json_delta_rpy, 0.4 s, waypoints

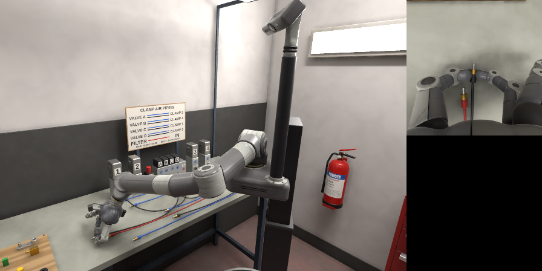R 664 412 7, 42 30 -86, 72 -68 12, 7, tips 0 -18 157, 30 125 157, 0 13 160, -30 125 157. Base. Camera -36 1106 720, 29 -92 -27, -95 -30 2

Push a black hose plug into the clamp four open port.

{"arm": {"position": {"x": 15.3, "y": -11.3, "z": 1.4}, "rotation": {"roll": -0.3, "pitch": -0.1, "yaw": 0.0}, "grip": 0.00, "thumb": {"thumb_x": 0.0, "thumb_y": 1.5, "thumb_z": -0.5}, "index": {"index_x": 0.0, "index_y": -3.3, "index_z": 3.3}, "middle": {"middle_x": 0.0, "middle_y": -6.0, "middle_z": -2.0}, "ring": {"ring_x": 0.0, "ring_y": -4.1, "ring_z": 3.1}}}
